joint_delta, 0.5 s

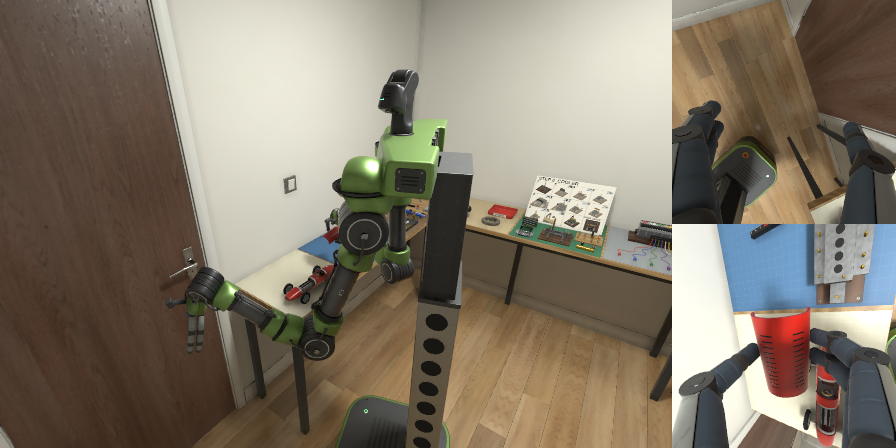R joints 44 -13 130 20 -54 151, 420 -496 1003, 35 -28 -89, -86 29 -43, 50, tips 0 -33 145, 12 33 146, -12 33 147. L joints 19 14 116 34 -91 122, 588 337 1053, 29 13 -95, 69 -71 12, 126, tips 0 75 145, 12 -74 147, -12 -74 147. Torso joints 681. Base. Camera -113 968 1786, 30 -85 -42, -95 -32 -3

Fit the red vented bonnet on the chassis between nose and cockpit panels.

R501500500502499499485t500519496i500484497m500484497 L500500501499500500500 B525613500
